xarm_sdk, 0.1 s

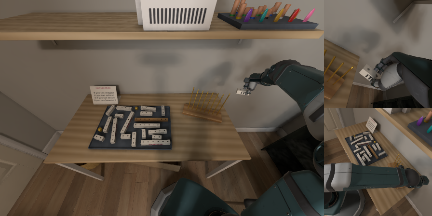R 663 106 1049, 14 -4 -99, 97 23 13, 20, tips 15 30 124, 24 65 125, 7 64 125. Base. Head 35 49. Camera 4 219 1437, 54 38 -75, 58 -81 0
arm.set_servo_cartesian([662.8, 105.7, 1049.3, 172.5, 3.9, 102.7])
arm.set_gripper_position(177)
arm.move_thumb(15.4, 29.5, 123.9)
arm.move_index(23.6, 64.5, 125.3)
arm.move_middle(6.7, 64.4, 124.7)
base.move(0.0, 0.0, 0.0)
head.move(35.5, 48.6)

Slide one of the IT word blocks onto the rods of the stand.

arm.set_servo_cartesian([663.4, 105.0, 1049.2, 172.4, 3.9, 102.6])
arm.set_gripper_position(49)
arm.move_thumb(16.1, 39.1, 121.4)
arm.move_index(23.0, 60.6, 124.0)
arm.move_middle(6.5, 60.0, 123.1)
base.move(0.0, 0.0, 3.6)
